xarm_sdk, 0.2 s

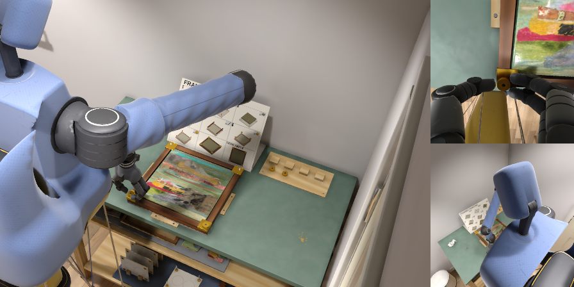R 375 -79 48, 0 0 -100, -1 -100 0, 24, tips 0 -24 159, 15 23 160, -15 23 161. Base. Camera -646 -862 1571, 66 28 -70, 43 -90 5
arm.set_servo_cartesian([375.0, -78.5, 48.2, 179.8, -0.2, -0.3])
arm.set_gripper_position(135)
arm.move_thumb(0.0, -23.8, 158.8)
arm.move_index(15.2, 22.9, 159.9)
arm.move_middle(-15.2, 22.9, 160.5)
base.move(0.0, 0.0, 0.0)

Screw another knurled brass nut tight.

arm.set_servo_cartesian([373.3, -78.5, 48.1, 179.8, 0.1, 25.2])
arm.set_gripper_position(137)
arm.move_thumb(0.0, -23.7, 158.8)
arm.move_index(15.2, 23.0, 159.8)
arm.move_middle(-15.2, 23.0, 160.5)
base.move(0.0, 0.1, 0.0)
